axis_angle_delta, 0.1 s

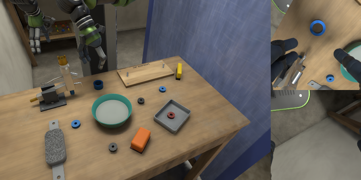R 155 -220 107, 18 0 -98, 98 0 18, 126, tips 0 -75 146, 12 74 147, -12 74 147. L 340 52 142, 0 0 -100, 57 82 0, 55, tips 0 37 145, 12 -36 146, -12 -35 146. Camera 923 180 563, -71 6 -70, 3 100 6

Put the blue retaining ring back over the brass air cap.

right position: 0.0 0.0 0.0; rotation: 0.38 0.91 0.18 0.1; index: 0.0 0.0 0.0; middle: 0.0 0.0 0.0
left position: -0.5 0.8 -5.8; rotation: 0.00 0.01 1.00 2.5; gripper: 5.6; thumb: 0.0 0.0 0.0; index: 0.0 0.0 0.0; middle: 0.0 0.0 0.0
